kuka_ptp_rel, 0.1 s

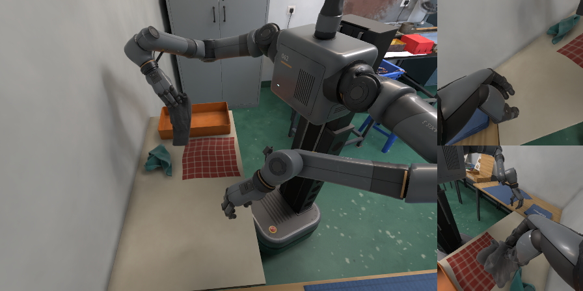R joints 48 58 -22 96 115 -103 -32, 504 -204 322, -35 0 -94, 3 100 -1, 4, tips 12 31 124, 24 50 125, 6 54 126, -13 50 122. L joints 20 92 -47 142 35 -48 63, 460 220 173, -1 0 -100, -97 25 1, 28, tips 16 -25 123, 26 -69 125, 6 -69 125, -15 -70 121. Torso joints 713. Base. Camera 633 509 780, -26 -65 -71, -91 42 -4

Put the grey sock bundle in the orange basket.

R: GRIP(0.0)
L: PTP_REL {A1 -0.03, A2 0.05, A3 0.01, A4 0.01, A5 -0.01, A6 0.05, A7 0.01}
L: GRIP(28.7)
SET_base({forward 0.0, left 0.0, turn_left -3.30})
